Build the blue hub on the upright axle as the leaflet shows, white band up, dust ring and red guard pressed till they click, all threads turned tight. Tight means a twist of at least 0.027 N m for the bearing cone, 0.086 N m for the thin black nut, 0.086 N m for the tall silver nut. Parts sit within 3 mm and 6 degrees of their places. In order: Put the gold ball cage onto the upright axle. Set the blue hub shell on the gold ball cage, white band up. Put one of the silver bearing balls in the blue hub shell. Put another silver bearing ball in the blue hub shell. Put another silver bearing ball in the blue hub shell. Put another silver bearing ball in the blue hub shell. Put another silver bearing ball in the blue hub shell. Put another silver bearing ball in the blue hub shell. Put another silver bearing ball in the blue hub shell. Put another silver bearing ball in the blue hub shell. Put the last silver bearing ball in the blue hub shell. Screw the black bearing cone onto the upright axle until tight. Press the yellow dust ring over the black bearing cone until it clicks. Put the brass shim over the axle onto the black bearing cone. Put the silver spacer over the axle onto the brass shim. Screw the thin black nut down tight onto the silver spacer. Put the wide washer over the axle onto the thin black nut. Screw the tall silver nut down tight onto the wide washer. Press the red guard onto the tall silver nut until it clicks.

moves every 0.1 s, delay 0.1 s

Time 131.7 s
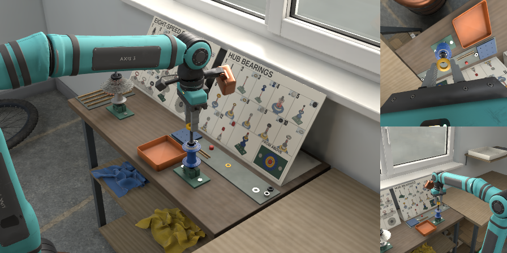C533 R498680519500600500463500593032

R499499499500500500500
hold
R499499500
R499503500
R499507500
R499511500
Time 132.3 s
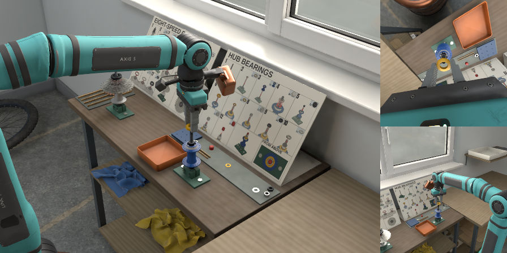C533 R498680519500600500463500593032

R499515500
R499521500
R499526500
R499525499
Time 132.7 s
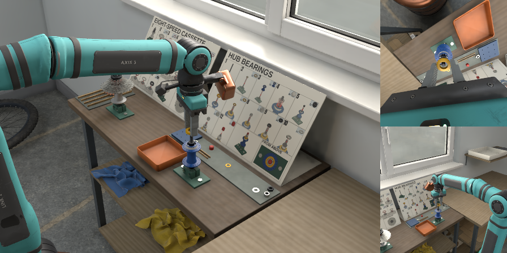C533 R498684519500600500463500593032

R499522499
R499516499
R499513499
R499511500
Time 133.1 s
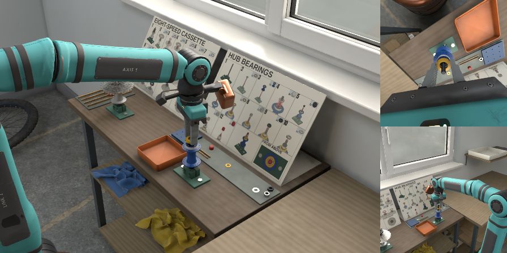C533 R498691519500600500463500593032

R500510500
R500507500
hold
hold
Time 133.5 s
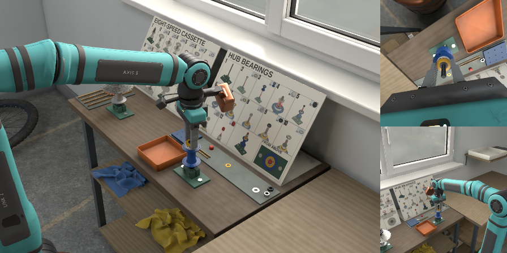C533 R498694519500600500463500593032

hold
R499502500
R499499500
R499497500
R499496500
hold
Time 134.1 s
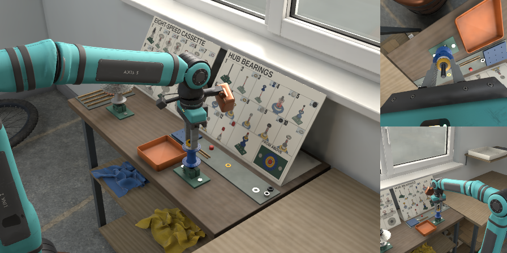C533 R498694519500600499463501593032

hold
R499496499
hold
hold
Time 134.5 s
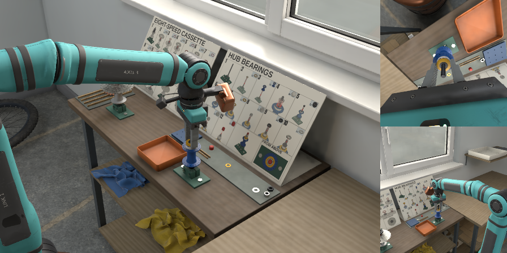C533 R498693519500600500463500593032

R499496499501500500513
hold
hold
R499499500500500500500
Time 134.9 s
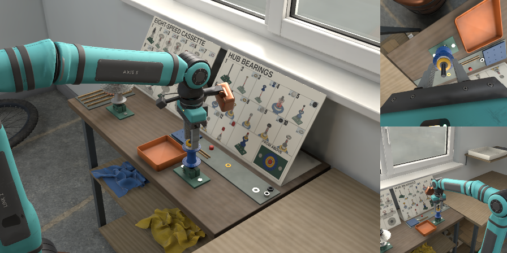C533 R498693519500600500463500593045

hold
hold
hold
R504494501500499500500
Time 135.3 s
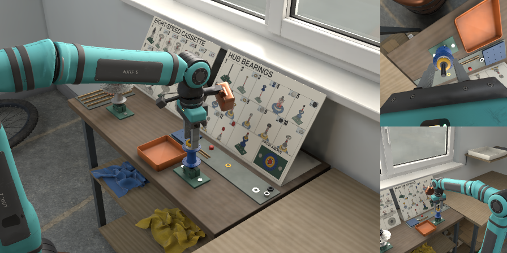C533 R498693519500600500463500593045

R510491504500496500500
R523496508500487500500
R534506513500476500500
R541518515500464500500
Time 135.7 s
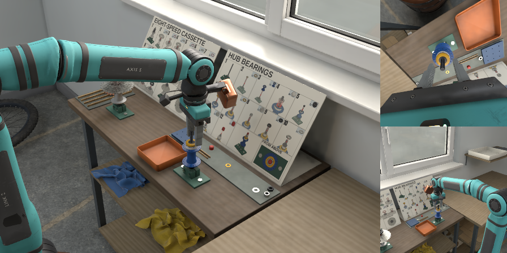C533 R502691520500600500457500590045

R543525516500455500500
R541530515500450500500
R539532515500448499500
R537537514500449499500
